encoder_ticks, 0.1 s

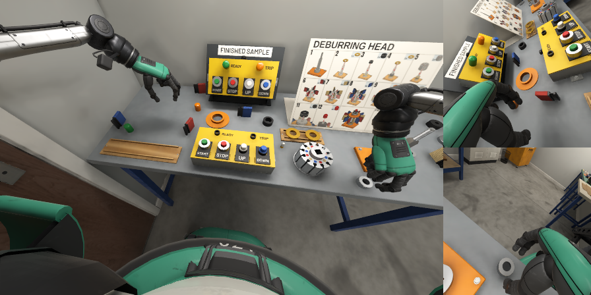R joints 111 66 -123 102 98 -107 -155, 366 -398 61, 5 -16 -99, -98 -21 -1, 50, tips 15 14 124, 24 80 126, 6 80 125, -10 40 66, -22 39 60. L joints 115 61 -118 84 132 -58 -61, 538 282 134, -1 1 -100, -37 93 1, 46, tips 15 -16 124, 24 -77 126, 6 -77 126, -10 -40 66, -21 -39 60. Torso joints 262. Base. Head 9 49. Camera 121 11 465, 56 10 -82, 15 -99 -2
3313,2793,648,3204,3162,830,282,50,15,14,124,24,80,126,6,80,125,-10,40,66,-22,39,60,3355,2743,706,3000,3554,1383,1356,46,15,-16,124,24,-77,126,6,-77,126,-10,-40,66,-21,-39,60,262,0,0,2048,2145,2608

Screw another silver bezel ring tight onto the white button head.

3293,2787,641,3206,3131,850,261,50,15,14,124,23,80,126,6,80,125,-10,40,66,-21,39,59,3356,2744,706,3000,3554,1383,1356,46,16,-16,124,24,-78,126,6,-77,126,-10,-40,66,-21,-39,59,262,0,0,2048,2145,2607
